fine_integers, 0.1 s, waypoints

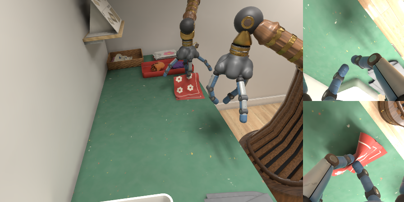R 623 -188 115, 0 0 -100, -3 100 0, 0, tips 0 -11 179, 139 0 161, 1 8 176, -138 0 161. L 591 294 219, 18 0 -98, -98 -3 -18, 16, tips 0 6 176, 139 0 161, 0 -30 179, -140 0 160. Base. Camera 867 926 644, 0 -85 -52, -99 7 -10
62337,-18757,11495,-441,31392,-2,0,0,-1086,17921,13907,16,16103,54,810,17552,-13849,12,16135,59064,29422,21885,-21566,20971,-1918,1612,0,576,17605,13945,21,16081,2,-2995,17860,-14041,-8,16036,0,0,0

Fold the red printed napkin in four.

62234,-20254,9495,-452,31436,-116,0,0,-295,17475,14056,16,15996,48,-306,16815,-13992,13,16019,59053,29448,21879,-21567,20972,-1920,1575,0,565,17598,14005,21,16028,4,-3001,17856,-13986,-8,16003,-17,-51,-4
